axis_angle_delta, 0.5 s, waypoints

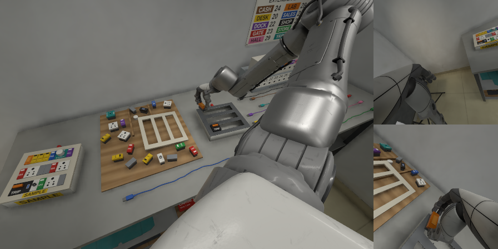R 436 -637 110, 0 0 -100, 93 -38 1, 41, tips 14 22 134, 25 79 136, 7 79 135, -12 47 60. L 406 561 310, 0 0 -100, -100 0 0, 104, tips 9 10 133, 25 -112 135, 6 -113 135, -11 -113 131. Base. Head -52 46. Camera 101 -65 641, 42 -55 -72, -79 -61 0

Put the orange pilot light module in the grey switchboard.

right position: -1.1 -2.0 -0.7; rotation: -0.02 0.00 -1.00 14.0; gripper: 2.6; thumb: 0.1 1.1 -0.2; index: 0.0 -0.5 -0.1; middle: 0.0 -0.5 -0.1; ring: 0.0 0.0 0.0
left position: 0.0 0.1 0.0
base: 0.0 0.0 0.0
head: 0.1 0.0
